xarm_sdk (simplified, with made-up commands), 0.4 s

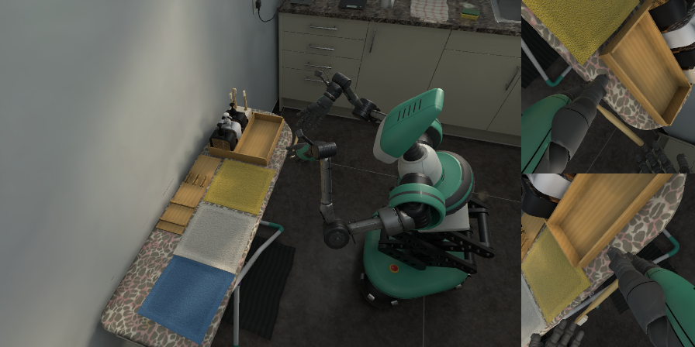R 609 -63 949, 14 96 -23, 55 -27 -79, 30, tips 56 104 74, 27 144 97, 4 153 102, -18 145 97, -40 123 85. L 603 37 950, 15 -96 -23, -54 -27 80, 28, tips 55 -104 75, 27 -141 100, 4 -154 101, -18 -145 97, -40 -123 85. Base. Camera 438 1015 1903, 23 -61 -76, -95 -30 -5
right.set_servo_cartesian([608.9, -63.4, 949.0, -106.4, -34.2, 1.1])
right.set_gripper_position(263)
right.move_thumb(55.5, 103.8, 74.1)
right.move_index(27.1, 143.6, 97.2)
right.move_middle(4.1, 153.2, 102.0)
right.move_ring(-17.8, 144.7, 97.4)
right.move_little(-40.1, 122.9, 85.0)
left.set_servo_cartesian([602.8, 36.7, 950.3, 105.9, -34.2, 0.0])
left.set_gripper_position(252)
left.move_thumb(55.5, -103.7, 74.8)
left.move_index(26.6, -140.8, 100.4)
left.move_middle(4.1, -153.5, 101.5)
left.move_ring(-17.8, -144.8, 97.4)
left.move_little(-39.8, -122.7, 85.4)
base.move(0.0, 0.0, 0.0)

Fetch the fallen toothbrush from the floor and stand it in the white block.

right.set_servo_cartesian([609.1, -59.4, 950.0, -104.7, -34.2, 0.9])
right.set_gripper_position(130)
right.move_thumb(55.4, 103.7, 74.2)
right.move_index(26.8, 143.3, 97.7)
right.move_middle(3.9, 142.4, 112.4)
right.move_little(-40.0, 122.6, 85.3)
left.set_servo_cartesian([603.3, 33.1, 952.3, 104.1, -34.4, 0.3])
left.set_gripper_position(115)
left.move_thumb(55.2, -103.3, 75.3)
left.move_index(26.6, -143.5, 96.7)
left.move_middle(4.9, -142.5, 112.6)
left.move_ring(-17.9, -144.6, 97.8)
left.move_little(-39.9, -122.7, 85.3)
base.move(12.6, 1.1, 0.0)
